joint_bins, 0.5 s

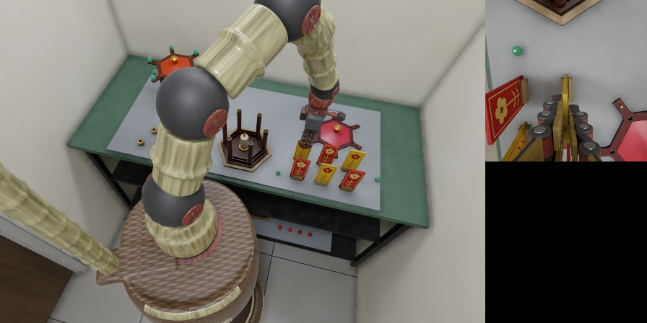R joints 55 22 39 89 0 31 -121, 342 -450 141, -1 0 -100, 91 -41 -1, 4. Torso joints 344. Base. Camera -259 -82 1039, 52 -11 -84, -19 -98 2

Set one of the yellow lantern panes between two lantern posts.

118 100 117 141 128 153 138 0 128 128 128 128
